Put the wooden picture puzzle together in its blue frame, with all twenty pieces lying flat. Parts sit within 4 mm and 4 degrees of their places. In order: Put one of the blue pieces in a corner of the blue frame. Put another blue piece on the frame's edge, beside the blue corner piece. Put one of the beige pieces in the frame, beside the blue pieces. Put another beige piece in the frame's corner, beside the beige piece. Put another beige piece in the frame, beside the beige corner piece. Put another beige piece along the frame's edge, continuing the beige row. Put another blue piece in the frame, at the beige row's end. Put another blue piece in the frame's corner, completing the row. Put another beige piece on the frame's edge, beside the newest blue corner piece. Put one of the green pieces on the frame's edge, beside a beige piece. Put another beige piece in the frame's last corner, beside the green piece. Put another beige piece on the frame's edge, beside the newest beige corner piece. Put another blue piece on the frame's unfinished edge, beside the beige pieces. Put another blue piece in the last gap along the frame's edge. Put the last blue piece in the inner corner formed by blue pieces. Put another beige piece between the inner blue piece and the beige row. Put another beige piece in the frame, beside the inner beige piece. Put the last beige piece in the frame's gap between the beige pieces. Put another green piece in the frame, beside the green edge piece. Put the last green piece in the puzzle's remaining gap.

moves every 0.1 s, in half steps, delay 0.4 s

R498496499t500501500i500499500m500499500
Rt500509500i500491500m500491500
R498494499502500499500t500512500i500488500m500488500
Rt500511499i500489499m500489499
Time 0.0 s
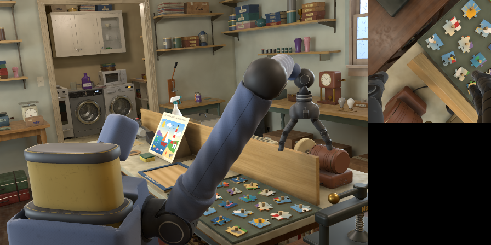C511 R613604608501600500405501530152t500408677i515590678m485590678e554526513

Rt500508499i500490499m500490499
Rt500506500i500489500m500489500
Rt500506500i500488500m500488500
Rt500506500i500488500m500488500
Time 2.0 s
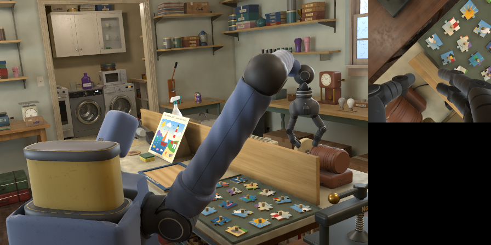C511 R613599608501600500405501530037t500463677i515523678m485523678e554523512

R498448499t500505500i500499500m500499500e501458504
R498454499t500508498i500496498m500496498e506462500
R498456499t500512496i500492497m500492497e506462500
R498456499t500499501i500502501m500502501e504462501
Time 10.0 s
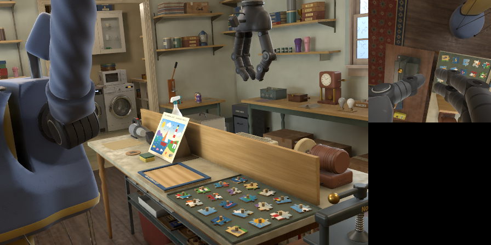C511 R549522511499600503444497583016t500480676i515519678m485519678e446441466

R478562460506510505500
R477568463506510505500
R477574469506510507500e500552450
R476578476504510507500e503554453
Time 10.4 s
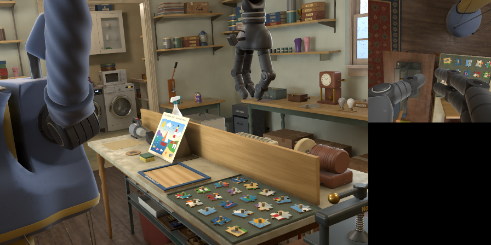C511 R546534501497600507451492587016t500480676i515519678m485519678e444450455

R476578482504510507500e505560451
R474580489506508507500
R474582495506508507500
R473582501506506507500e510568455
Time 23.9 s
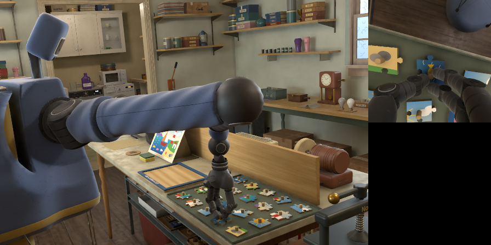C511 R526656577500600501436499577000t500488676i515514679m485506677e530534476

R498488501
hold
hold
hold
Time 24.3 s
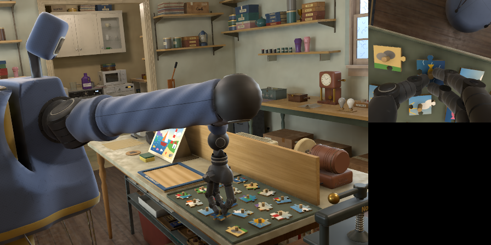C511 R526651577500600501436499577000t500488676i515514679m485506677e529532475

R494478508
R491458519
R482444545498496501500e514460540
R472440570498490501500e524446570
R461442597500484500500e530442596
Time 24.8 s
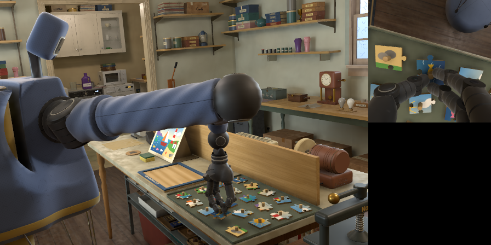C511 R526650577500600501436499577000t500488676i515514679m485506677e529531475

R453454611500478500500e533444615
R446468617500474500500e531452630
R442480617501472502500e524460635
R438488616501468502500e518470636
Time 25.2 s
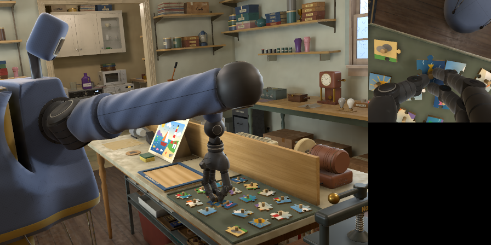C511 R523639586500600500433499575000t500488676i515514679m485506677e532523484

R436492618502464501500e513478638
R434496619502464501500e506484638
R434498619502462501500e498486638
R434500617502462501500e491488634
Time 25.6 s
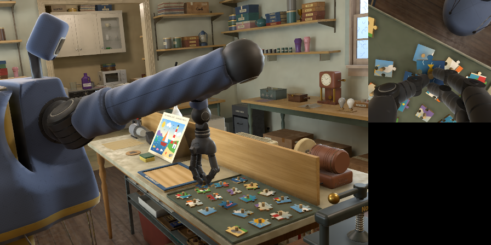C511 R512632612500600500421500561000t500488676i515514679m485506677e539510514

R435498614502462499500
R433496615502460499500
R432496617502460501500e471498625
R433496615502462501500e463498623
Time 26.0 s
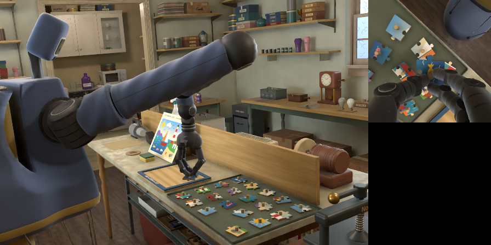C511 R498632638499600500407499537000t500488676i515514679m485506677e539504548

R431494616502462499500e458498620
R431496616502464499500e452500616
R431500616502466501500e447502611
R430504612502468501500e442508608
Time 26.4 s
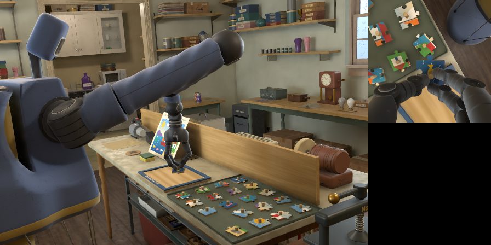C511 R484632664499600499400499508000t500488676i515514679m485506677e534502579

R430508610502472499500e439514607
R427518608502474499500e435520606
R427526607502476499500e432526603
R430536597502484499500e435536594
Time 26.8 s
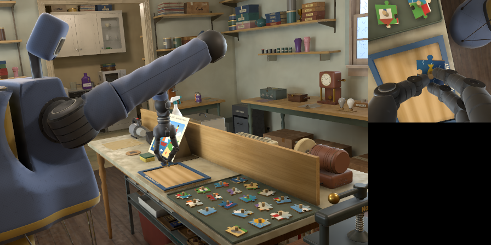C511 R469631690499600499402499480000t500488676i515514679m485506677e522501606

R437542585502492499500e440542582
R450546564e454544563
R463546546e469540544
R480540525t500503499i500493497
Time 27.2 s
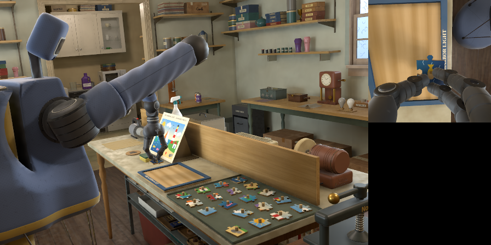C511 R454635714499600499408498460000t500488676i515514679m485506677e506504630

R493528510
R496516501502500501500
hold
R500498500502500499500
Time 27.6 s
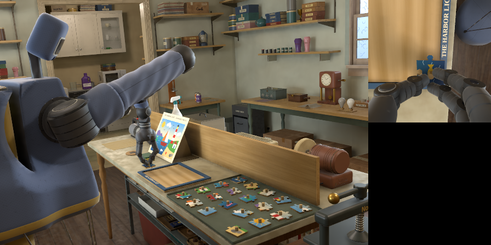C511 R442645729499600498410498457000t500488676i515514679m485506677e495513646

hold
R499498498
R504498499
R506500500502502499500
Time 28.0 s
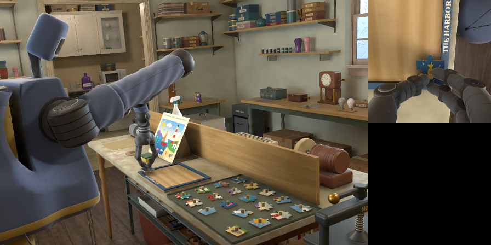C511 R441650731498600499410498457000t500488677i515514678m485506677e494516648

R509502502502504499500
R509502502
R504504501499502498500
R500508500
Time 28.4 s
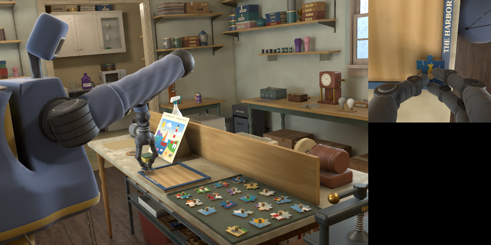C511 R442650731499600500410499457000t500488677i515514678m485506677e494516647

R496510499
R498508499
R498504501
R498502501
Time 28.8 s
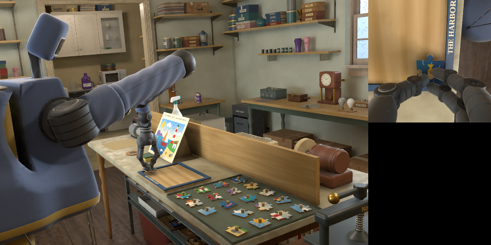C511 R444651731499600500409499459000t500488677i515514678m485506677e495517647

R498502499
R498502499
R498502501
R498502501
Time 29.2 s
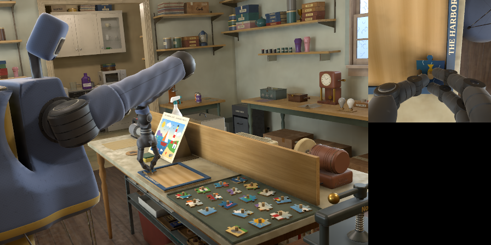C511 R444653731500600500409500459000t500488677i515514678m485506677e495518648

R498502499
R498502499
R498502501
R498502501
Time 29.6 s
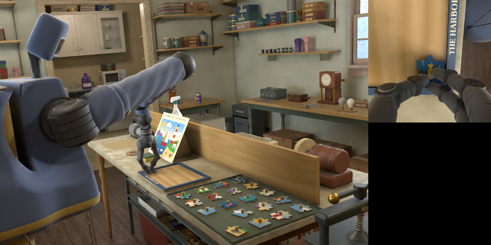C511 R444654731500600500409500459000t500488677i515514678m485506677e495519648

R498498499
hold
hold
hold
